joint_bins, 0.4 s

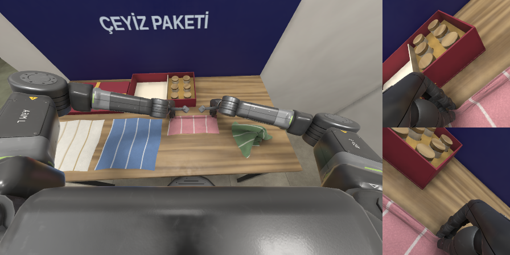R joints 57 38 -84 103 26 -65 70, 482 -121 24, -1 0 -100, 99 11 0, 0, tips 15 40 125, 23 51 126, 7 51 125, -10 43 56, -22 42 51. L joints 82 32 -117 104 31 -60 98, 474 105 25, 0 0 -100, -100 3 0, 0, tips 16 -40 125, 23 -53 126, 4 -49 125, -10 -43 56, -22 -42 51. Torso joints 340. Base. Head 0 60. Camera 65 0 614, 49 0 -87, 0 -100 0

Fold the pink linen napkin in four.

128 126 128 123 128 131 126 0 128 128 128 128 128 128 128 128 128 128 128 128 128 128 128 127 127 128 123 128 131 127 0 128 128 128 128 128 128 128 128 128 128 128 128 128 128 128 128 128 128 128 128 128
